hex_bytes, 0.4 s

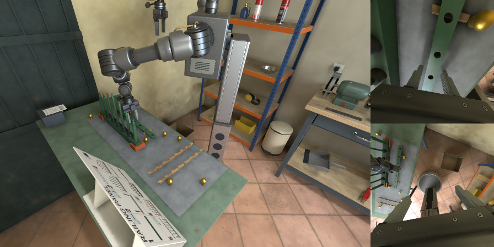R -144 203 1223, 0 100 0, 21 0 98, 110. L -302 679 934, 12 99 -12, 69 0 72, 44. Base. Camera 710, 3 60 80, 100 -6 0

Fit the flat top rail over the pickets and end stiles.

800800800800800800000800800800800800806FFF800800800
